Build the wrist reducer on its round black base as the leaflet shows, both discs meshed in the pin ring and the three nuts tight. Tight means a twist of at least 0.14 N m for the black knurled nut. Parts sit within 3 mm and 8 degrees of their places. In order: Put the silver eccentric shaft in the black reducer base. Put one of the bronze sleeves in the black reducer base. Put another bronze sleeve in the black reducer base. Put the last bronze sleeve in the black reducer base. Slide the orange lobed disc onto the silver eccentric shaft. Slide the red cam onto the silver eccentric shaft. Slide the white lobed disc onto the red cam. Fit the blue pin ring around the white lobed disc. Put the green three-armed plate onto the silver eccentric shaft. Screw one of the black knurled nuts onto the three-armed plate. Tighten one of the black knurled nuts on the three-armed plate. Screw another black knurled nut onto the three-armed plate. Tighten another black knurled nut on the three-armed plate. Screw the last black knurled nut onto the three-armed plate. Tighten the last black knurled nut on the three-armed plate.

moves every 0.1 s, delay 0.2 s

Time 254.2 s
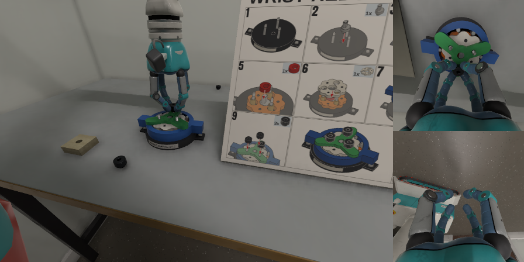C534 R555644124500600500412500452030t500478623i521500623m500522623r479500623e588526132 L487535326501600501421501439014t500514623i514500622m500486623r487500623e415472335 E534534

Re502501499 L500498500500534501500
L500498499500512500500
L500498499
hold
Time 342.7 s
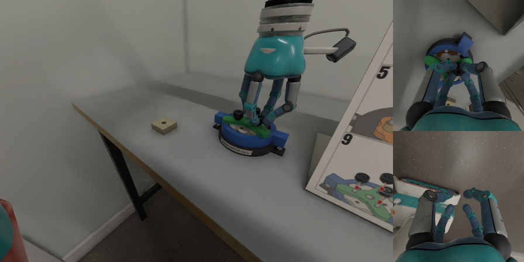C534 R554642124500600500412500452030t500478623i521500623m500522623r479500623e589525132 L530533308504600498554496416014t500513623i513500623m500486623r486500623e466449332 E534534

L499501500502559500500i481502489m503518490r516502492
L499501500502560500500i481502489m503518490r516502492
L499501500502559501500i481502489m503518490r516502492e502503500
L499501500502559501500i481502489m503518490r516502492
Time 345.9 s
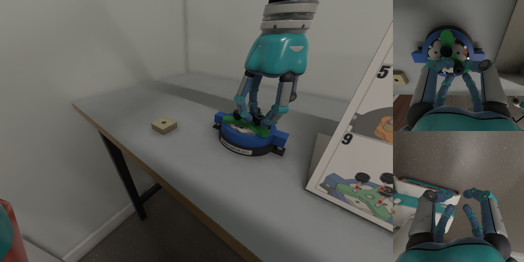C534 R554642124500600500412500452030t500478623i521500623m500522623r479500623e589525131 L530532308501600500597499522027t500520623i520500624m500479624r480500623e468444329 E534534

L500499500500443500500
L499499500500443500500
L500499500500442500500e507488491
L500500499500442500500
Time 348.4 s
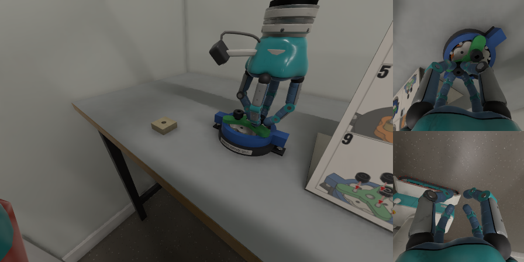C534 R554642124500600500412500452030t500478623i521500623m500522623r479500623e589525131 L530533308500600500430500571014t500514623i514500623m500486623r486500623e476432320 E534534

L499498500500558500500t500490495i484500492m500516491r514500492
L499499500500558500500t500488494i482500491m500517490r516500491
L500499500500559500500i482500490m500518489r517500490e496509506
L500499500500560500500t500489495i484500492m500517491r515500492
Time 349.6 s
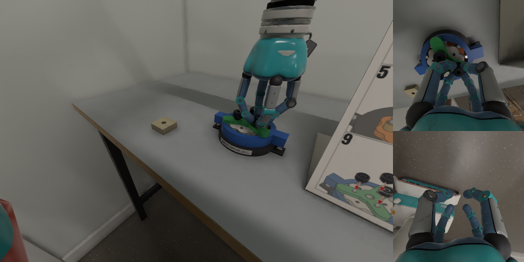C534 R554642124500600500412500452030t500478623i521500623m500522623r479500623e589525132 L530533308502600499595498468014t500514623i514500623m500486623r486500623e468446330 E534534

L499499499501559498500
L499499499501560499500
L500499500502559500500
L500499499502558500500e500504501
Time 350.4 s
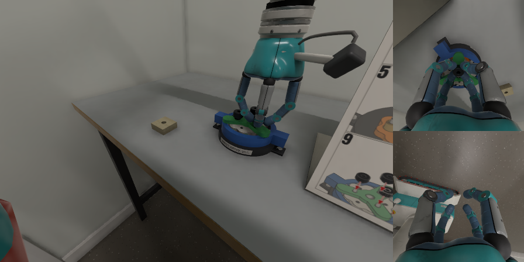C534 R554642124500600500412500452030t500478623i521500623m500522623r479500623e589525131 L530533308502600499447501415014t500514623i514500623m500486623r486500623e466452332 E534534

L500499499501559501500i482501490
L499499499500554500500i482501490r517501490
L499499500500534500500
L499499500500512500500
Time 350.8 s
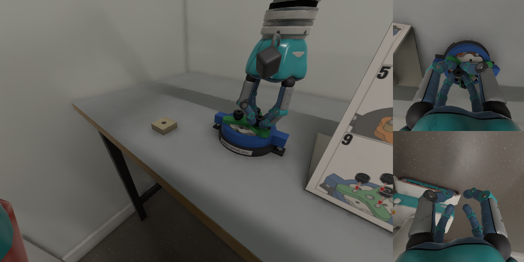C534 R554642124500600500412500452030t500478623i521500623m500522623r479500623e589525131 L530533308500600501401500487014t500513623i514500623m500486623r486500623e466454332 E534534

hold
Lt500492496i487501494m500513494r512501494
L500499499500499500500t500493497i490501495m500511495r510501495
L500499499500494500500t500498499i496500498m500504498r504500498
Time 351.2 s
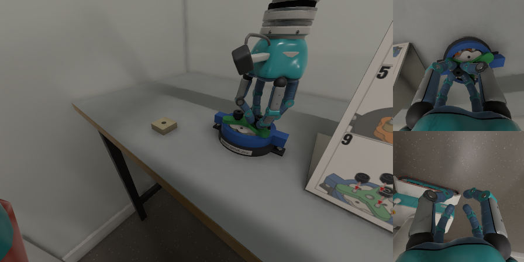C534 R554642124500600500412500452030t500478623i521500623m500522623r479500623e589525132 L530533308501600500400501507014t500513623i514500623m500486623r486500623e466455333 E534534

L499499500500486500500t500501500i501500500m500499500r499500500
L499498500500469500500t500502500i502500500m500498500r498500500e502494498
L500498499500452500500t500503500i503500500m500497500r497500500
L500497500500443499500t500504500i504500500m500497500r496500500
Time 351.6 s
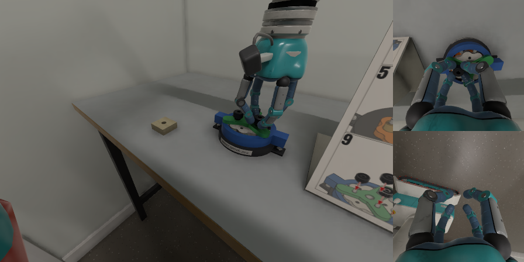C534 R554642124500600500412500452030t500478623i521500623m500522623r479500623e589525132 L530533308501600500400501491017t500515623i515500624m500484624r484500623e466455333 E534534

L499497500499442499500i503500500
L500497500498442499500i503500500m500497500e497494500
L500498500498442499500t500501500m500498499
L500498500498442500500t500501500
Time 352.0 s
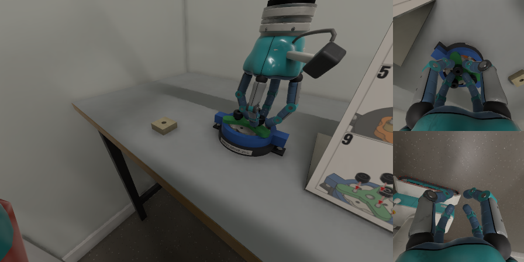C534 R554642124500600500412500452030t500478623i521500623m500522623r479500623e589525131 L530532308502600499441500419024t500519623i519500624m500481624r481500623e466453332 E534534

L500499500498443500500
L500499500499442500500t500501500e501493498
L500499499499442501500
L500498499499442502500
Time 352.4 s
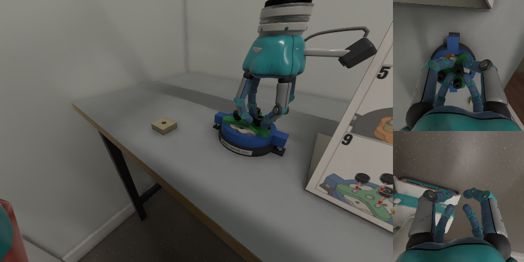C534 R554642124500600500412500452030t500478623i521500623m500522623r479500623e589525131 L530532308503600498525497403026t500520623i520500624m500480623r480500623e465451332 E534534

L500498500499443502500e506491495
L500499500500443502500
L500499500501442501500
L499499499501442501500
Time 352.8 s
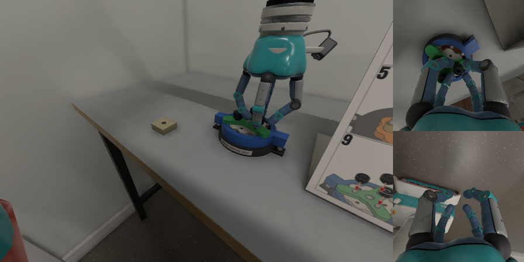C534 R554642124500600500412500452030t500478623i521500623m500522623r479500623e589525131 L530532308502600499590498457027t500520623i520500624m500480623r480500623e467447330 E534534

L500498499500442501500
L500499500500442501500e506491494
L500499500500443500500
L500498499500442500500
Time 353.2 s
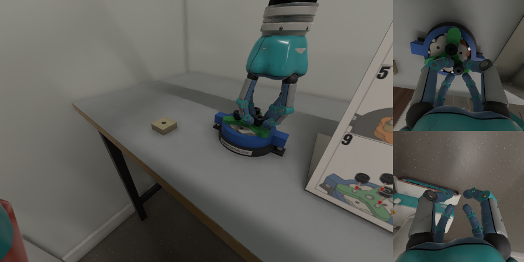C534 R554642124500600500412500452030t500478623i521500623m500522623r479500623e589525132 L530532308501600500590499543027t500520623i520500624m500480623r480500623e469444329 E534534

L500498500500442500500
L500499500501442500500e507487491
L500500499500442500500
L500500499500442500500
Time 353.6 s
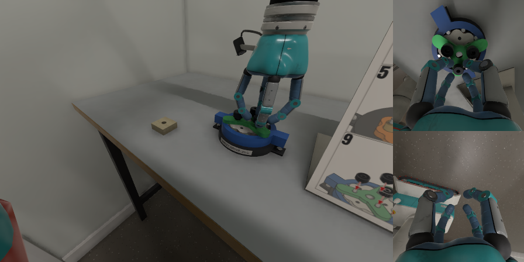C534 R554642124500600500412500452030t500478623i521500623m500522623r479500623e589525131 L530532308501600500525499597027t500520623i520500624m500480623r480500623e471439326 E534534

L499500500500443500500
L500500500500443500500
L500500500500447500500
L500500500500467500500
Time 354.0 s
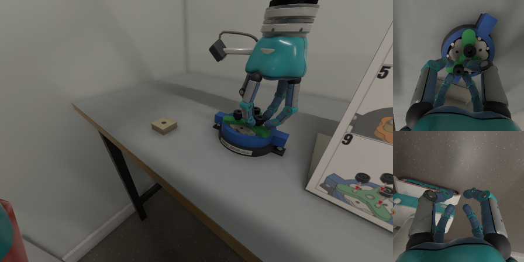C534 R554642124500600500412500452030t500478623i521500623m500522623r479500623e589525131 L530533308500600500441500580027t500520623i520500624m500480623r480500623e474434322 E534534

L500499500500489500500
L500499500500498500500
hold
Lt500496500i495500499m500503500r504500500
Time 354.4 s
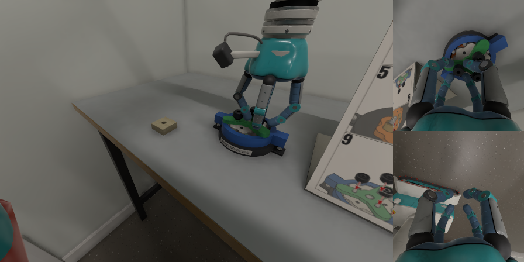C534 R554642124500600500412500452030t500478623i521500623m500522623r479500623e589525131 L530533308500600500414500550027t500520623i520500624m500480623r480500623e476432319 E534534

Lt500495500i494500499m500504500r505500500
Lt500495500i494500500m500504500r505500500
Lt500495500i495500500m500505500r505500500
Lt500500499i501500500m500505500r505500500
Lt500501499m500505500r501500499
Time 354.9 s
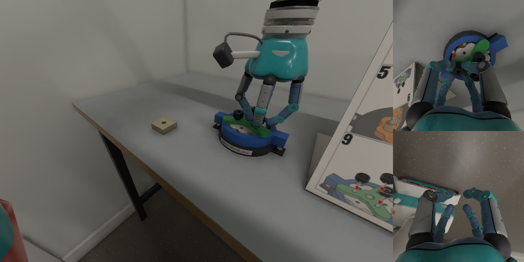C534 R554642124500600500412500452030t500478623i521500623m500522623r479500623e589525131 L530533308500600500414500550020t500516623i516500623m500483623r484500623e477432319 E534534

Lt500498500i497500499m500501500r503500499
Lt500493498i489500496m500506497r509500496
Lt500488495i483500492m500514492r516500492
Lt500488494i483500491m500515491r518500490
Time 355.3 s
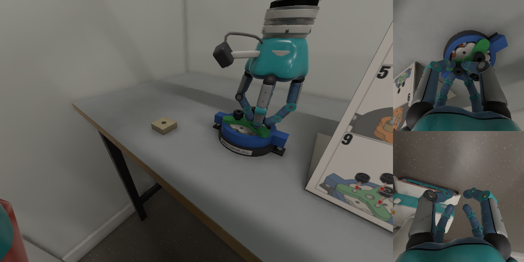C534 R554642124500600500412500452030t500478623i521500623m500522623r479500623e589525131 L530533308500600500414500550017t500516623i516500624m500486624r485500624e476432319 E534534

L499499500500504500500t500491495i486500493m500512493r514500492
L499498500500525500500m500511494
L499499499500547500500r514500493
L499499500500557500500
L499499500500559500500
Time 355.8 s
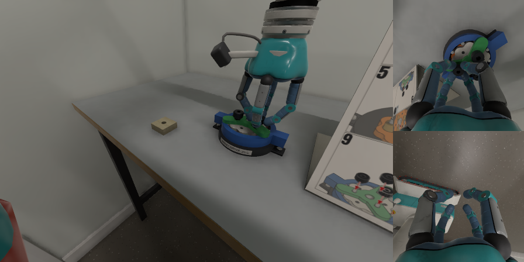C534 R554642124500600500412500452030t500478623i521500623m500522623r479500623e589525132 L530533308500600500423500564014t500514623i515500623m500487623r486500623e476433320 E534534

L499499500500559500500t500490495i485500492m500513493r516500491e495509507
L499499500500558500500t500488494i483499491m500515492r518499490
L499499500500559500500i481499490m499517491r519499489
L499499500500559500500t500487493i481499490r519499489
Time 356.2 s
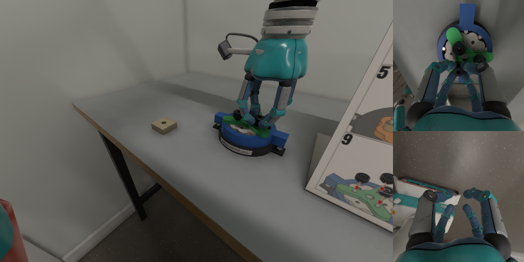C534 R554642124500600500412500452030t500478623i521500623m500522623r479500623e589525131 L530533308501600500500500600014t500514623i515500623m500486623r486500623e473438324 E534534

L500499500500559500500i482499490m499516491r519499489
L500499500500558500500i482499490m499516491r519499489
L500499500500559499500e496506504
L500499500500560499500
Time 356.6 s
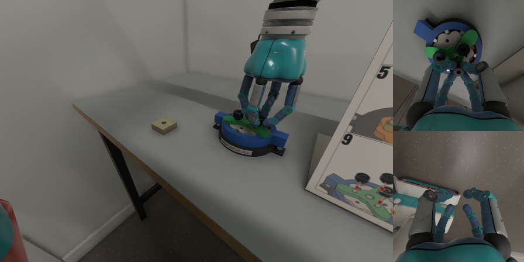C534 R554642124500600500412500452030t500478623i521500623m500522623r479500623e589525132 L530533308500600500578500563014t500514623i514500623m500487622r487500623e470443328 E534534

L500499500500559498500
L500499500499558498500
L500499500500559498500t500488494i483499491m499514492r517499490
L500499500500559498500t500487493i482499490m499516491r519499489e497507503
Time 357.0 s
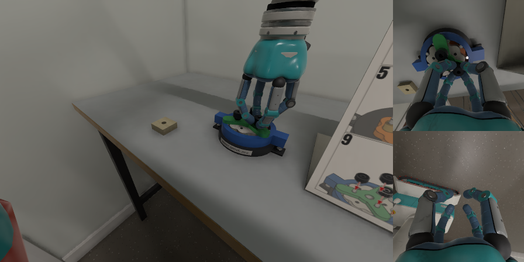C534 R554642124500600500412500452030t500478623i521500623m500522623r479500623e589525132 L530533308502600500598498479014t500514623i514500623m500487622r487500623e468446330 E534534

L500499500501559499500i482499490m499516491r519499489
L500499499501559499500i482499490m499515492r519499490
L500499499501559499500i482499490m499515492r519499490
L500499499502559499500i482498490m498515492r519498490e500504501
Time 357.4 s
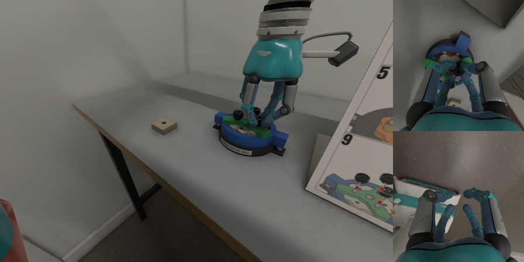C534 R554642124500600500412500452030t500478623i521500623m500522623r479500623e589525132 L530533308503600498544497410014t500514623i514500623m500487622r487500623e466450332 E534534

L500499499502559500500i482498490m498515492r519498490
L500499499502559501500i481498490m498515492r519498490
L500499499502559501500i481498490m498516491r519498489
L499499499501559501500i482498490m498516492r519498489e501502500
